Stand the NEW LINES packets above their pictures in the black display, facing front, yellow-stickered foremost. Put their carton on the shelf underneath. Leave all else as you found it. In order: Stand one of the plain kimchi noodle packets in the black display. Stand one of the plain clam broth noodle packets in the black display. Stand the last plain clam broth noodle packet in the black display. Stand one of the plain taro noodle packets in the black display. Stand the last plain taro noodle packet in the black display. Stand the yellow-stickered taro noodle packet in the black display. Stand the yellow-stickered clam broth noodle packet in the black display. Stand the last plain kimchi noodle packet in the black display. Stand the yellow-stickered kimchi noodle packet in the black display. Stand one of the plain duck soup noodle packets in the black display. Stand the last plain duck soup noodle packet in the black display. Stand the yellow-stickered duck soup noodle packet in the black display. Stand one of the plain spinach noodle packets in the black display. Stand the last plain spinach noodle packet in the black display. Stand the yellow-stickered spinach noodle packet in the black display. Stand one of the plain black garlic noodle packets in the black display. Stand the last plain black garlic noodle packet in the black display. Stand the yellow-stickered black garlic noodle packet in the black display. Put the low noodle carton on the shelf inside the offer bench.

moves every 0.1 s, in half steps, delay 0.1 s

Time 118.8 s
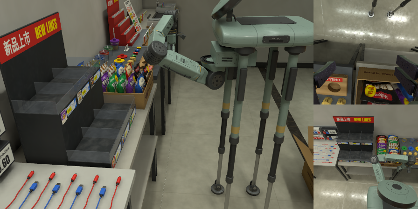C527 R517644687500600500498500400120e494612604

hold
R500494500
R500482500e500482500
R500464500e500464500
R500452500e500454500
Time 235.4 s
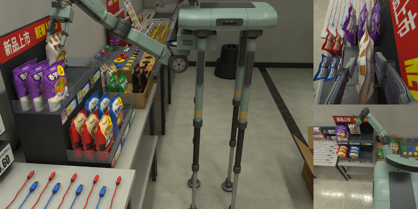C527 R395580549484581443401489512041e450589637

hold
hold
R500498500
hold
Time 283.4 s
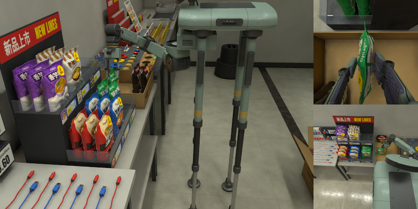C527 R434650639496594466401500513039e480634727

R551416494e522432503
R573442493500500502500e547436514
R592464487e550454516
R596482471500498502500
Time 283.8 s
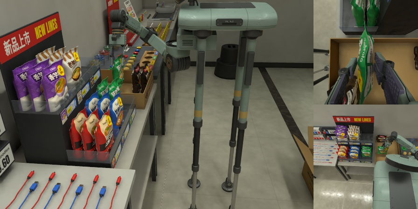C527 R445633637495594466401499513039e485620727

R584490454
R549492427500500500500
R511492407e436450448
R495496395e424448432
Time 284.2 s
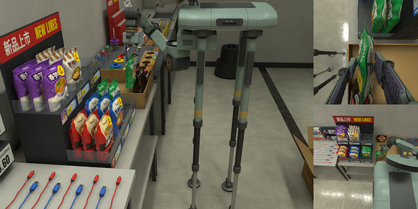C527 R461630627493594467401497512039e487611726

R489500390498498502500e428448425
R489500392498500504500e416470415
R491502394498500504500e409490406
R488504396e410502398
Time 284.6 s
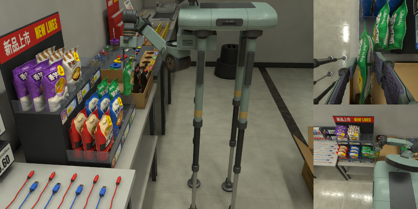C527 R460629605493594467401497512039e470601710

R489504404500500502500e421508400
R493502423e442510416
R495502443e465506443
R495502471498500502500e485502472
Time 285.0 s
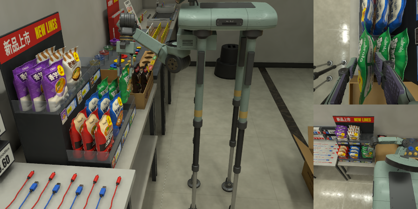C527 R458630584492594468401496512039e453602689

hold
R500500500
hold
R500504500
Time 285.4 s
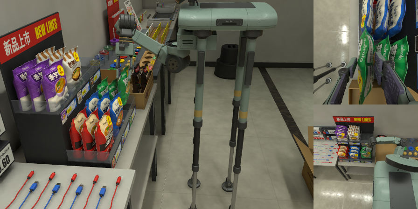C527 R457630581491594467401495512039e451602686

R500520500
R498538500
R498554500500498500500
R498558502
